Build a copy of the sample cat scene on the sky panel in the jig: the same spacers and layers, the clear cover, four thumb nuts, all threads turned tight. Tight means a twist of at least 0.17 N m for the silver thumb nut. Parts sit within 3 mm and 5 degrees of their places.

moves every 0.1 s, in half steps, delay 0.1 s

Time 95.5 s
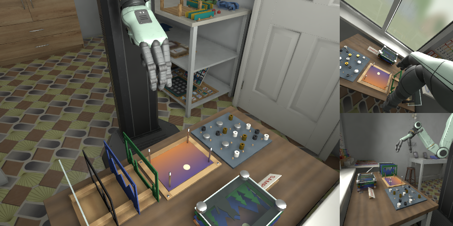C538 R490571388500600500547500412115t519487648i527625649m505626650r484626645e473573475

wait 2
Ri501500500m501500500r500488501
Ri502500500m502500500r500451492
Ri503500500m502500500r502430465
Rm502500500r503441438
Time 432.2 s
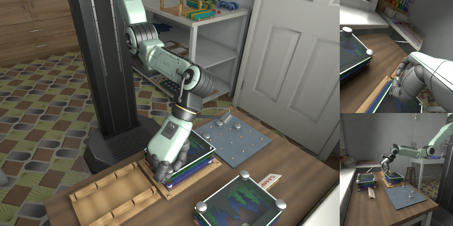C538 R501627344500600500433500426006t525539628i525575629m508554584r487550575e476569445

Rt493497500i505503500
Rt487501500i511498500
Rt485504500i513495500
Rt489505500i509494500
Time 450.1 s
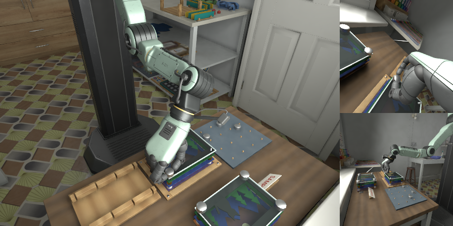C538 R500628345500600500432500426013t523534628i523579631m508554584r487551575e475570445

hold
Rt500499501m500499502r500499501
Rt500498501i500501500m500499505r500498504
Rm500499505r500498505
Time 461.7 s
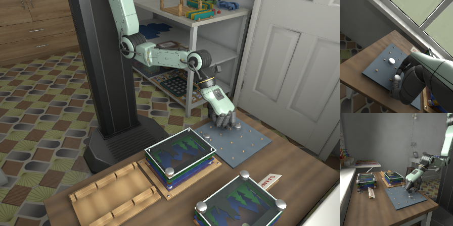C538 R549642413500600500560500420009t522536628i524575630m508554576r487550569e461592489

R485474487500472500500
R475472479500462500500
R470468471500454500500
R464468467500450500500
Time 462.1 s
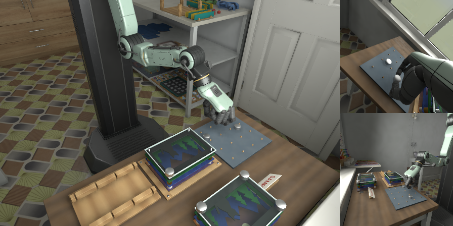C538 R545636410500600500577500436009t522536628i524575630m508554576r487552568e459592487

R461466466502448501500
R459468465502446501500
R456468460502444501500
R455470458502444501500
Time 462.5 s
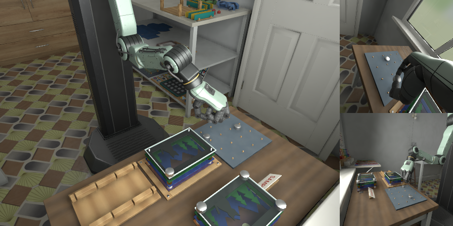C538 R536628402500600499596500472009t522536628i524575630m508554576r487552568e460590478

R455472458502444501500
R452478459502446501500
R454484460502448501500
R461492466501456503500
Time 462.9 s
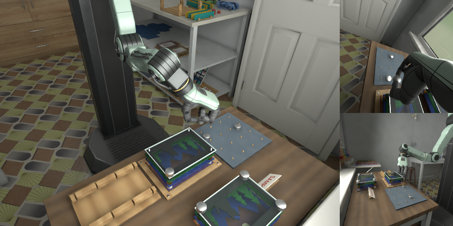C538 R526623393501600499599499514009t522536628i524575630m508554576r487552568e461584463

R467500472501464503500
R477504480501476503500
R485502487501486503500
R493502496501492503500
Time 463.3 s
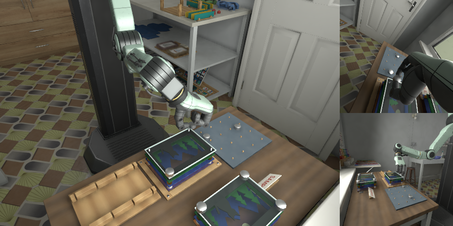C538 R519623387500600500593500538009t522536628i524575630m508554576r487552568e462578451

R498500499500498500500
R500500500
hold
hold
hold
